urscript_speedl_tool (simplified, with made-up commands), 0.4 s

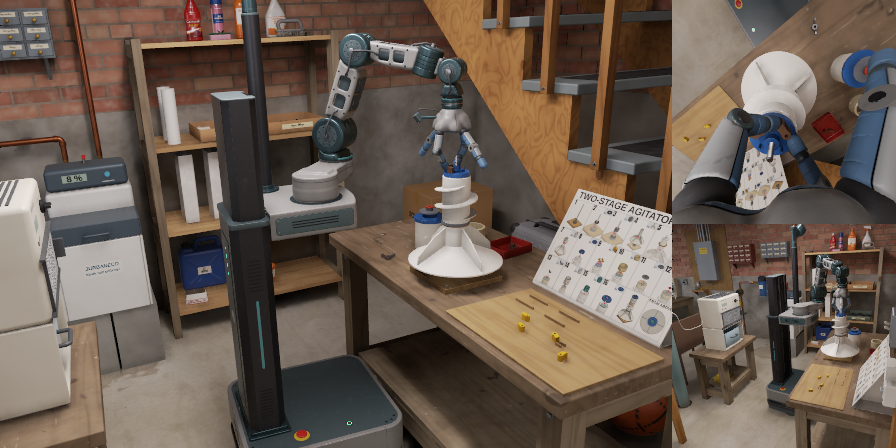R 318 371 1651, 0 100 0, 83 0 56, 20, tips 0 -20 157, 123 0 139, 0 19 157, -123 0 139. Base. Camera 712, -1 31 95, 100 5 0

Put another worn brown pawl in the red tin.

speedl(in_tool([0.000, 0.000, -0.019, 0.00, 0.00, 0.00]), a=5)
rq_move(251)
set_thumb([0.000, 0.009, -0.006])
set_index([-0.002, 0.000, 0.004])
set_middle([0.000, -0.017, -0.010])
set_ring([0.008, 0.000, 0.008])
set_base([0.000, 0.000, 0.000])
